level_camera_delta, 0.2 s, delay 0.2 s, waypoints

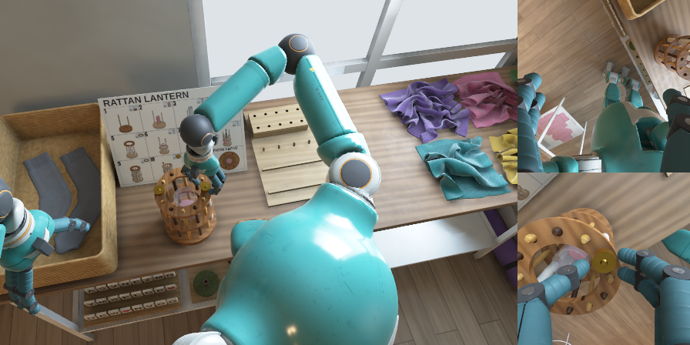R -111 932 529, 0 100 0, 94 0 -35, 30, tips 0 -24 145, 12 23 147, -12 23 146. L -317 665 219, 0 100 1, 39 -1 92, 126, tips 0 75 145, 12 -74 147, -12 -74 147. Base. Camera 1162, 3 85 52, 100 -4 0

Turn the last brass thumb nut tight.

R500503500500412500499t500500501i500500500m500500500 L500500500500500500500 B500500500
